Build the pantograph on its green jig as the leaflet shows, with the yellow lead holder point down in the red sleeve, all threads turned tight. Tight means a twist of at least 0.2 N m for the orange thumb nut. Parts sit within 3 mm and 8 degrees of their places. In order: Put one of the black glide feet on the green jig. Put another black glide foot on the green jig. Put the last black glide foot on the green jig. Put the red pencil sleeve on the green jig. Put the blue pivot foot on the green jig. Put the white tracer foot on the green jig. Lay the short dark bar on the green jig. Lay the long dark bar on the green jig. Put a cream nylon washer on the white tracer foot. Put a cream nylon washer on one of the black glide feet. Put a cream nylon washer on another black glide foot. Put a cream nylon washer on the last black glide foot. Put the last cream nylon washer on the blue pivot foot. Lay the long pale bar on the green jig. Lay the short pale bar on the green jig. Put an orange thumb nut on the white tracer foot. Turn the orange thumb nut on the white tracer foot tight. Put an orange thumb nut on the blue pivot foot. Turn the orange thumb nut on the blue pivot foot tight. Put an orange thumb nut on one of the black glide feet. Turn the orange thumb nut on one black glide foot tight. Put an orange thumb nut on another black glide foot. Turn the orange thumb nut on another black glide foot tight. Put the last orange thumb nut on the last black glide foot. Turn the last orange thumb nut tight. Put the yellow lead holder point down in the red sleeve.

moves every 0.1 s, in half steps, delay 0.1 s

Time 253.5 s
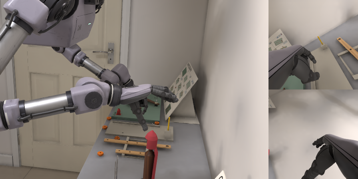C518 R522585459571571500564436542096t515488623i526605624m505606625r484606622l460602603e402571410 L512642601502600497400501493017t515476624i522431625m505457574r489460566l473462560e414562612

L501496434501572503500
L501502423499582502500
L502506421500586500500
L500512420500590500500
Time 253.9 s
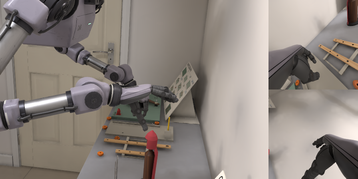C518 R522585459571571500564436542096t515488623i526605624m505606625r484606622l460602603e401571410 L513642587500600499410500544017t515476624i522431625m505457574r489460566l473462560e417563613

L501516418499590502500
L501520418497588501500
L500526425497580501500
L499536439499566502500
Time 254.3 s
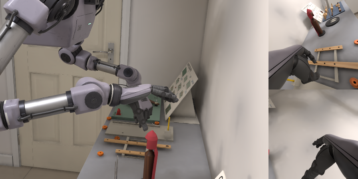C518 R522585459571571500564436542096t515488623i526605624m505606625r484606622l460602603e401571411 L513646571500600500454500589017t515476624i522431625m505457574r489460566l473462560e426573606

L501544451499554502500
L501546470499532502500
L501544487500514500500
L498528499
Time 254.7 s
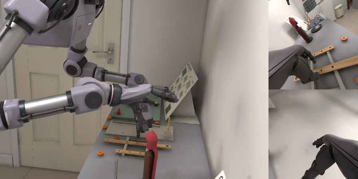C518 R522585459571571500564436542096t515488623i526605624m505606625r484606622l460602603e401571411 L513655562500600500485500599017t515476624i522431625m505457574r489460566l473462560e435584590

hold
L500500500
hold
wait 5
L500518500499500502500
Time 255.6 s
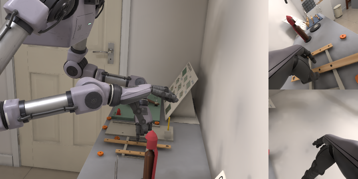C518 R522585459571571500564436542096t515488623i526605624m505606625r484606622l460602603e402571410 L513657562500600500485500599017t515476624i522431625m505457574r489460566l473462560e436585588

L499536502497500503500
L500540500
L500530500
L498518499
